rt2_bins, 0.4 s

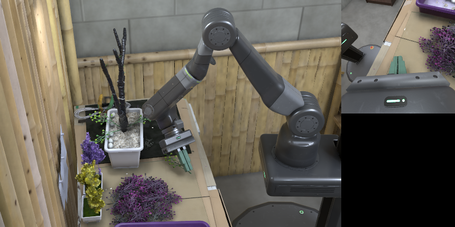R 445 86 780, -40 61 -68, 84 55 0, 2. Base. Camera 475 1307 1906, 2 -81 -59, -100 -2 0

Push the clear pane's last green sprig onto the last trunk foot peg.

0 128 128 128 128 128 128 255 128 128 128
